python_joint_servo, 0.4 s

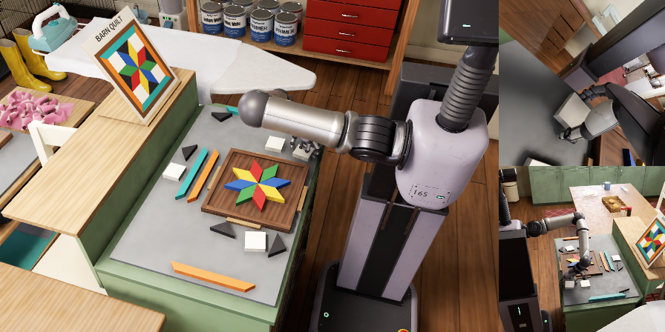R joints 147 77 -116 108 -132 68 -66, -161 -338 879, 0 0 -100, 23 97 0, 66, tips 13 0 105, 19 78 105, 5 79 105, -8 34 56. Torso joints 798. Base. Camera 870 -234 1846, -67 -19 -71, -27 96 0
arm.servo_j([2.567, 1.342, -2.029, 1.886, -2.302, 1.191, -1.146])
arm.gripper.move(0.066)
arm.move_thumb(0.013, 0.000, 0.105)
arm.move_index(0.019, 0.078, 0.105)
arm.move_middle(0.005, 0.079, 0.105)
arm.move_ring(-0.008, 0.034, 0.056)
torso.move(0.798)
base.move(0.000, 0.000, 0.000)

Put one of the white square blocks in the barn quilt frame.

arm.gripper.move(0.051)
arm.move_thumb(0.013, 0.008, 0.105)
arm.move_index(0.020, 0.070, 0.106)
arm.move_middle(0.005, 0.069, 0.105)
arm.move_ring(-0.008, 0.034, 0.055)
